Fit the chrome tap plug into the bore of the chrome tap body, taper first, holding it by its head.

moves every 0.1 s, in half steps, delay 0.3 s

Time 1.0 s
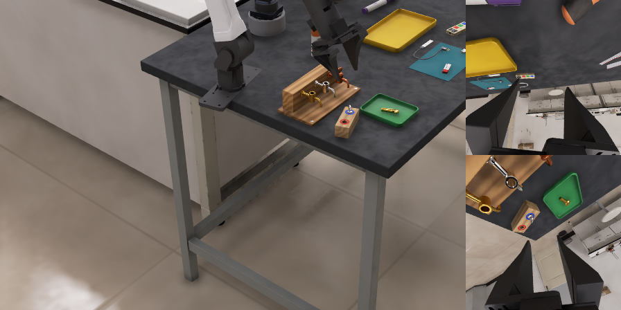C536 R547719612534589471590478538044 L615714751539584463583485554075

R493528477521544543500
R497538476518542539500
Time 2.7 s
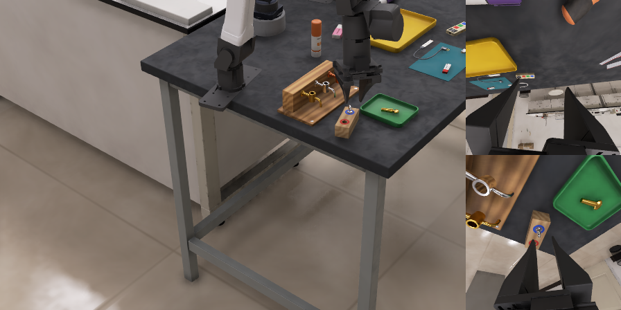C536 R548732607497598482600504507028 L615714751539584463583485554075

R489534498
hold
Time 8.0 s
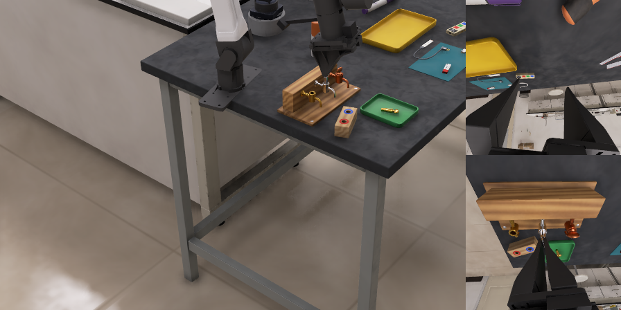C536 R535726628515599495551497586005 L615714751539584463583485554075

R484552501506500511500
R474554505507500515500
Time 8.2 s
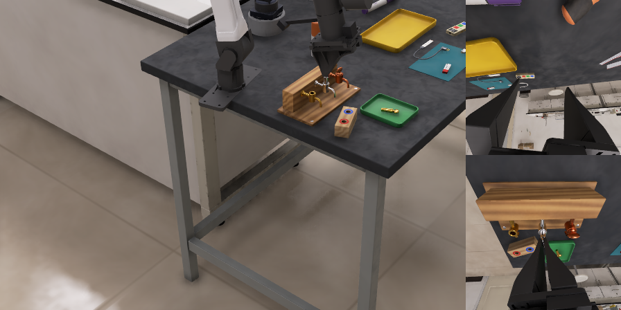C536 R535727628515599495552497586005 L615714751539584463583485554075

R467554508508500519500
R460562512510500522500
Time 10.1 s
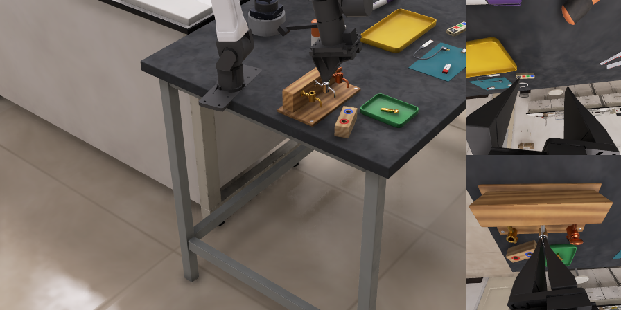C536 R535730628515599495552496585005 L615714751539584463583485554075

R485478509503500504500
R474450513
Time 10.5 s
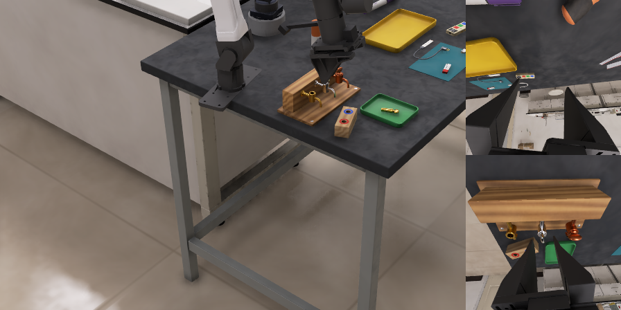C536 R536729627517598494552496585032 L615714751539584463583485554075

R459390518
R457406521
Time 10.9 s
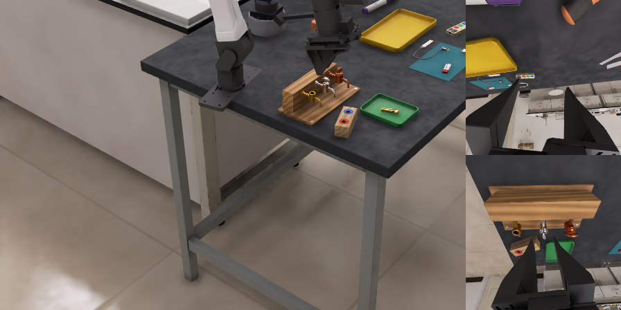C536 R533722629516599494552496585032 L615714751539584463583485554075

hold
hold
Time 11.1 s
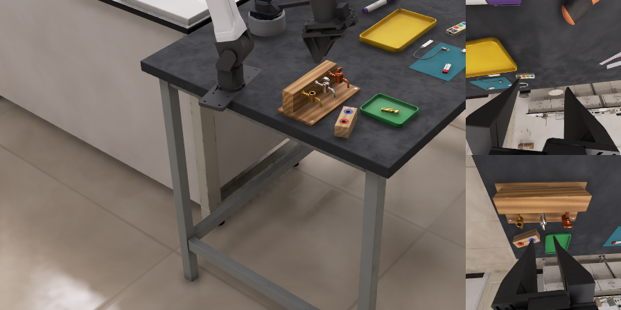C536 R531715630518598494552496585032 L615714751539584463583485554075

hold
hold
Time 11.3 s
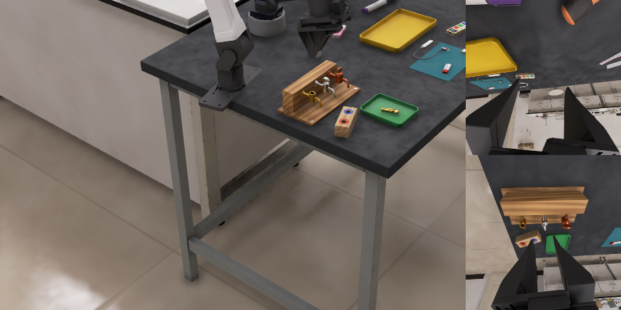C536 R528713631515599495552496585032 L615714751539584463583485554075

R500484500
hold
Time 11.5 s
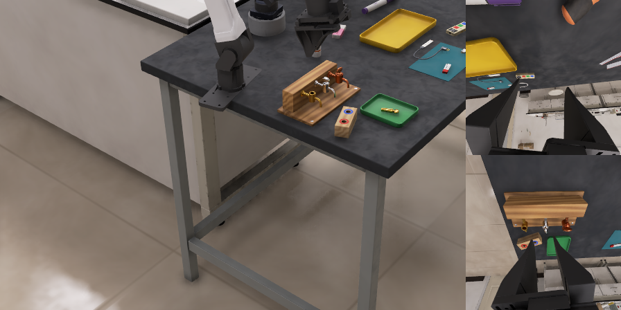C536 R528713631514599495552496585032 L615714751539584463583485554075

hold
hold
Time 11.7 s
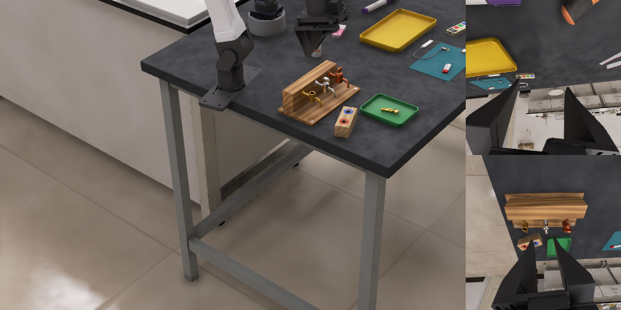C536 R527713632514599496552496585032 L615714751539584463583485554075

hold
hold
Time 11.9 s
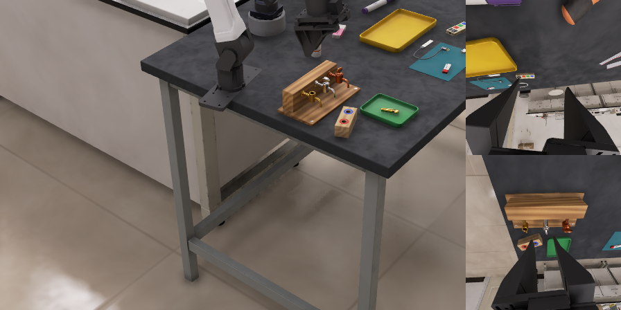C536 R527713632513599496552497585032 L615714751539584463583485554075

hold
hold
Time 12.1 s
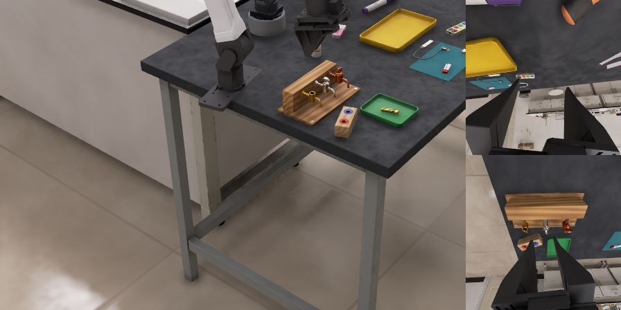C536 R527713632513599496552497585032 L615714751539584463583485554075

hold
hold
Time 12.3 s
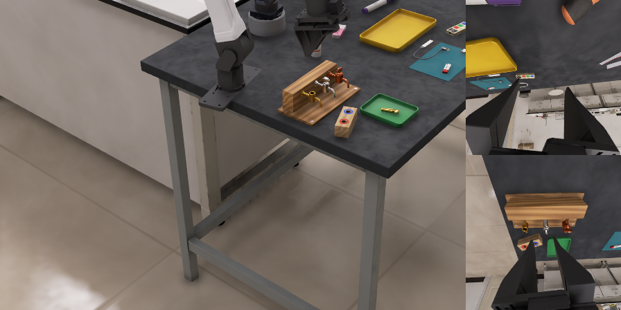C536 R527713632513599496552497585032 L615714751539584463583485554075

done
